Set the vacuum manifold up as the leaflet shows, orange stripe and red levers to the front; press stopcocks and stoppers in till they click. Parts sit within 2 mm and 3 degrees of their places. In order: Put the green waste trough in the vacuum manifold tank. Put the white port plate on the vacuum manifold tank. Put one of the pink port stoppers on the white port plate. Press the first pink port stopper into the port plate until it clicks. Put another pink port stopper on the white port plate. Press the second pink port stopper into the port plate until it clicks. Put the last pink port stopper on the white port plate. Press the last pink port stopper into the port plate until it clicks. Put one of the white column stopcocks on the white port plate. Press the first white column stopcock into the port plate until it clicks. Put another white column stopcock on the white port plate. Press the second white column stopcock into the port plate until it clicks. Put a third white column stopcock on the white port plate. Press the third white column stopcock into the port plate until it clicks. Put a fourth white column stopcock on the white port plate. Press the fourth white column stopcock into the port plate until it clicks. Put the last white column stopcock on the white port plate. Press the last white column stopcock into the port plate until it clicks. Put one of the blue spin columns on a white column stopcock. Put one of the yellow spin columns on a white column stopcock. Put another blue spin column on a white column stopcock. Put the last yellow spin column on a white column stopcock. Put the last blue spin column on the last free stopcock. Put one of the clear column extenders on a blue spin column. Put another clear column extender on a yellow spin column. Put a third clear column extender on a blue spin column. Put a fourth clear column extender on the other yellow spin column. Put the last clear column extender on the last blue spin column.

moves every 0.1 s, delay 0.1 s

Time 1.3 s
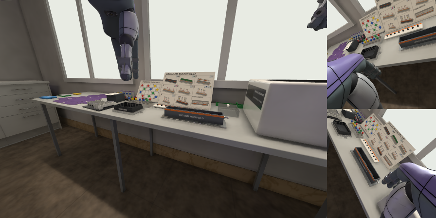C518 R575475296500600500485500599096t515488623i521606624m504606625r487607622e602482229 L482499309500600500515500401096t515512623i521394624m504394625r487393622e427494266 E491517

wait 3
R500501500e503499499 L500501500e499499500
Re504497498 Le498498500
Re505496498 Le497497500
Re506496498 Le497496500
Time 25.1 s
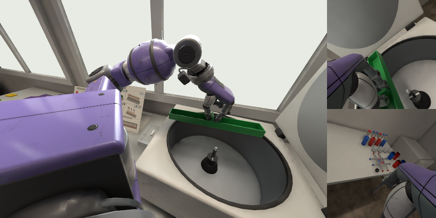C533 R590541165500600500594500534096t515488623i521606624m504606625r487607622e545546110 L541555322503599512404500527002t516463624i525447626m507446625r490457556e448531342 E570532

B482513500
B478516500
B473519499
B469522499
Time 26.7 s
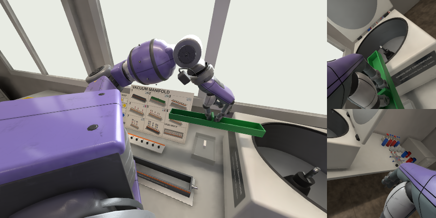C533 R590541165500600500594500534096t515488623i521606624m504606625r487607622e542546111 L541555322503599512404500527002t516463624i525447626m507446625r490457556e445531343 E570532

B444540499
B444540499
B445539499
B448537499
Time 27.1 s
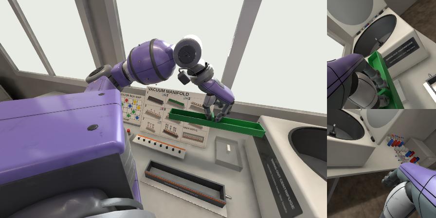C533 R590541165500600500594500534096t515488623i521606624m504606625r487607622e542546111 L541555322503599512404500527002t516463624i525447626m507446625r490457556e446531343 E570532

B451535499
B453534499
B456532500
B458530500
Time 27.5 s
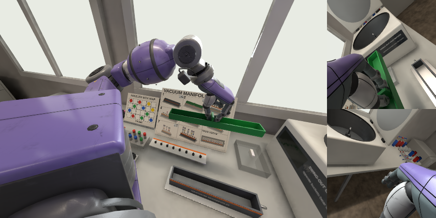C533 R590541165500600500594500534096t515488623i521606624m504606625r487607622e543546111 L541555322503599512404500527002t516463624i525447626m507446625r490457556e446531343 E570532

L500500500 B462527499
B466524499
B470522499
B475518500
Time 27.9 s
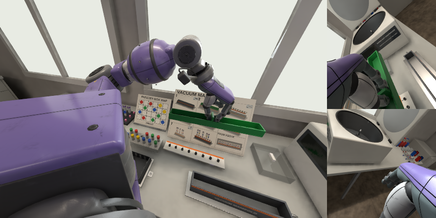C533 R590541165500600500594500534096t515488623i521606624m504606625r487607622e544546110 L541555322503599512404500527002t516463624i525447626m507446625r490457556e447531343 E570532

B479515500
B483512500
B488509500
B493505500
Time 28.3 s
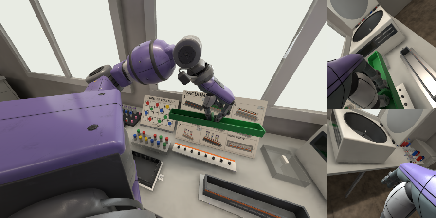C533 R590541165500600500594500534096t515488623i521606624m504606625r487607622e545546110 L541555322503599512404500527002t516463624i525447626m507446625r490457556e448531342 E570532

hold
hold
hold
hold
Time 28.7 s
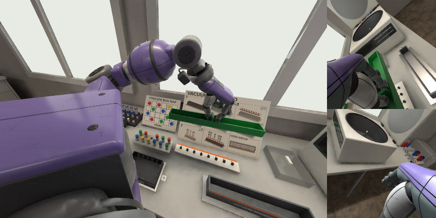C533 R590541165500600500594500534096t515488623i521606624m504606625r487607622e545546110 L541555322503599512404500527002t516463624i525447626m507446625r490457556e449531342 E570532

hold
E497502
E479508
E450519
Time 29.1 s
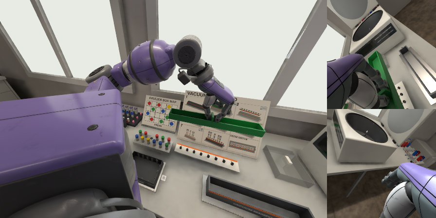C533 R590541166500600500594500535096t515488623i521606624m504606625r487607622e546546110 L540555322503599512404500526002t516463624i525447626m507446625r490457556e448531342 E570532

E415532
E384544
E364552
E358554
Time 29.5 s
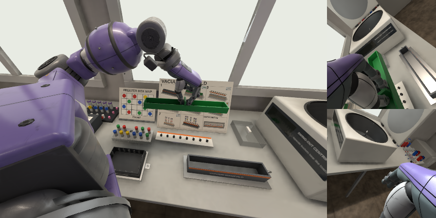C541 R605538203500600500576500565096t515488623i521606624m504606625r487607622e584543135 L504551332499599512400500491002t516463624i525447626m507446625r490457556e411528318 E549540

E367550
E388542
E421530
hold
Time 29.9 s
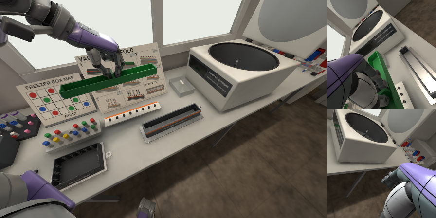C553 R603533264500600500530500595096t515488623i521606624m504606625r487607622e619539195 L449547321493599510420500440002t516463624i525447626m507446625r490457556e377523261 E518552

hold
hold
hold
hold
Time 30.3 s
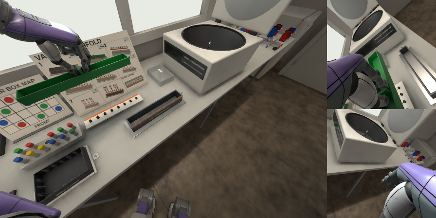C555 R598532275500600500520500598096t515488623i521606624m504606625r487607622e622538208 L439546316492599509426500432002t516463624i525447626m507446625r490457556e374523248 E512554

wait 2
L508507502
L516516504
L527527507
L535535510
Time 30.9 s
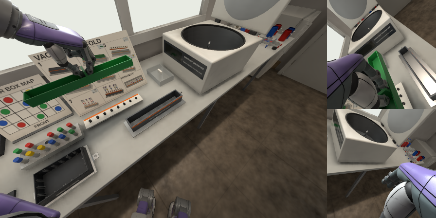C555 R598532275500600500520500598096t515488623i521606624m504606625r487607622e622538208 L444551317492599509427500432002t516463624i525447626m507446625r490457556e375523253 E512554

L541540512
L542542512
L543543511
L544544512
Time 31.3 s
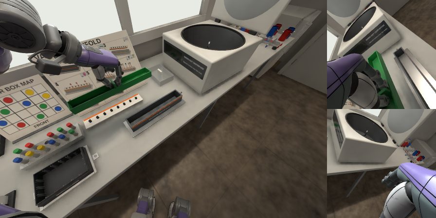C555 R598532275500600500520500598096t515488623i521606624m504606625r487607622e622538208 L461568322491599508426499432002t516463624i525447626m507446625r490457556e382528270 E512554

L544543512e528520541
L543541512
L541539511
L536537510
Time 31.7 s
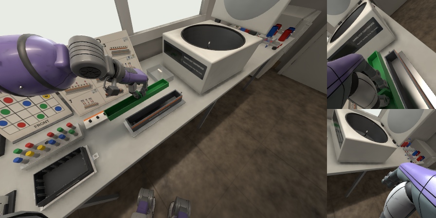C555 R599532275500600500520500598096t515488623i521606624m504606625r487607622e622538208 L479586327492599508426499432002t516463624i525447626m507446625r490457556e395538286 E512554

L527527508
L517517506
L508508503
hold
